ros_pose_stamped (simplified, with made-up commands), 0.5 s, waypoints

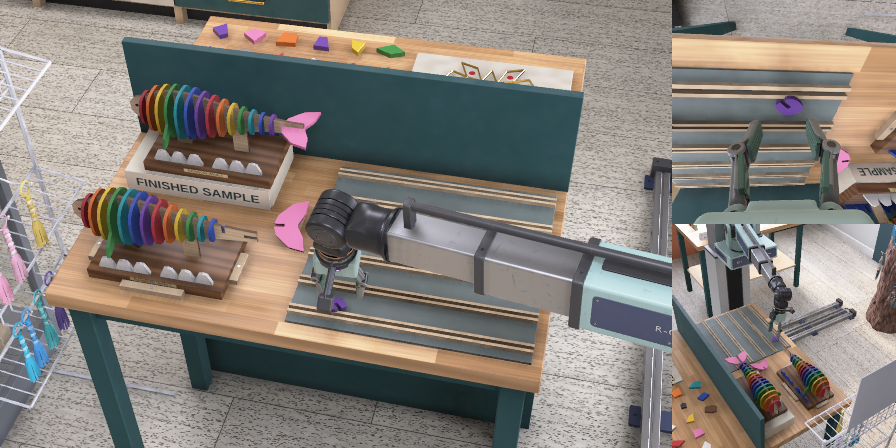R 751 -190 52, 5 -25 -97, 100 9 3, 56. Base. Camera 412 955 1384, 20 -68 -70, -97 -25 -4
pose: {position: {x: 0.7509, y: -0.1897, z: 0.0523}, orientation: {x: 0.672, y: 0.729, z: -0.078, w: 0.104}}
gripper: {position: 0.0562}
base: {forward: 0.0000, left: 0.0000, turn_left: 0.000}

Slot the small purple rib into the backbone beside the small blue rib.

pose: {position: {x: 0.7612, y: -0.1942, z: 0.0294}, orientation: {x: 0.687, y: 0.715, z: -0.101, w: 0.085}}
base: {forward: 0.0000, left: -0.0001, turn_left: 0.000}
